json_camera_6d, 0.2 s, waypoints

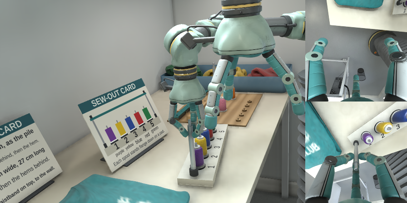R 103 80 885, 12 95 29, 98 -16 11, 14, tips 0 -14 146, 12 8 146, -14 7 146. L 155 8 550, 11 95 29, -12 -28 95, 142, tips 0 82 147, 71 -41 147, -71 -41 147. Camera 506, -11 -95 -29
{"right": {"position": [0.103, 0.080, 0.885], "rotation": [-0.152, -0.274, 0.950, 0.981, -0.156, 0.112], "gripper": 0.014, "thumb": [0.000, -0.014, 0.146], "index": [0.012, 0.008, 0.146], "middle": [-0.014, 0.007, 0.146]}, "left": {"position": [0.155, 0.008, 0.550], "rotation": [-0.986, 0.146, -0.086, -0.124, -0.279, 0.952], "gripper": 0.142, "thumb": [0.000, 0.082, 0.147], "index": [0.071, -0.041, 0.147], "middle": [-0.071, -0.041, 0.147]}}

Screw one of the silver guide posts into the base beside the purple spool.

{"right": {"position": [0.103, 0.081, 0.885], "rotation": [-0.666, -0.142, 0.733, 0.737, -0.281, 0.615], "gripper": 0.011, "thumb": [0.000, -0.013, 0.145], "index": [0.011, 0.005, 0.145], "middle": [-0.013, 0.007, 0.146]}, "left": {"position": [0.155, 0.008, 0.550], "rotation": [-0.985, 0.146, -0.088, -0.126, -0.278, 0.952], "gripper": 0.142, "thumb": [0.000, 0.082, 0.147], "index": [0.071, -0.041, 0.147], "middle": [-0.071, -0.041, 0.147]}}
